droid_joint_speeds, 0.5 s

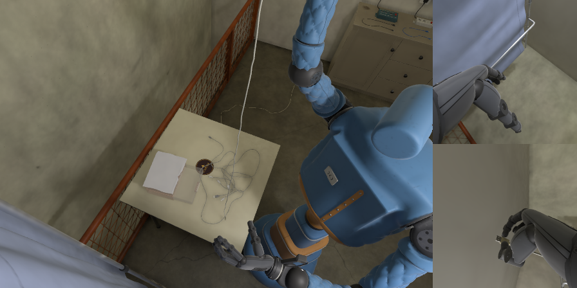R joints 134 0 12 54 -7 -55 105, 370 -303 2306, 48 47 74, 60 -79 11, 3, tips 17 31 108, 25 57 109, 6 45 63, -14 43 56. L joints 30 18 -25 108 57 -26 60, 541 25 1547, 14 -99 5, -95 -15 -27, 96, tips 17 13 122, 29 -106 123, 6 -107 125, -18 -107 121. Torso joints 755. Camera 690 181 2377, -21 -48 -85, -93 37 3

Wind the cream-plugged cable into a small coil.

[0.00, 0.00, 0.00, 0.00, 0.00, 0.00, 0.00, 1.00, 0.000, 0.000, 0.000, 0.000, 0.000, 0.000, 0.000, 0.000, 0.000, 0.000, 0.000, 0.000, 0.00, 0.00, 0.00, 0.00, 0.00, 0.00, 0.00, 0.18, 0.000, 0.000, 0.000, 0.000, 0.000, 0.000, 0.000, 0.108, -0.044, 0.008, 0.095, -0.018, 0.000]
